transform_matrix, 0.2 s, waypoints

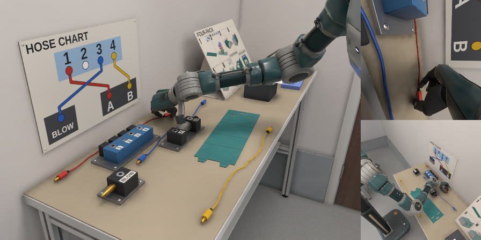R 586 -375 12, 8 -65 -75, 99 12 0, 16, tips 14 24 124, 15 67 125, 6 43 74, -10 40 66, -21 39 60. Base. Camera 232 612 488, 26 -87 -43, -96 -29 0
matrix: -0.089 0.993 0.079 0.586 0.747 0.119 -0.654 -0.375 -0.658 0.001 -0.753 0.012; gripper: 0.016; thumb: 0.014 0.024 0.124; index: 0.015 0.067 0.125; middle: 0.006 0.043 0.074; ring: -0.010 0.040 0.066; little: -0.021 0.039 0.060
base: 0.000 0.000 0.000

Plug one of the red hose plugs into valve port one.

matrix: -0.088 0.993 0.075 0.586 0.748 0.115 -0.653 -0.377 -0.658 -0.001 -0.753 0.009; gripper: 0.003; thumb: 0.016 0.036 0.122; index: 0.016 0.058 0.123; middle: 0.006 0.043 0.071; ring: -0.010 0.040 0.063; little: -0.021 0.039 0.057
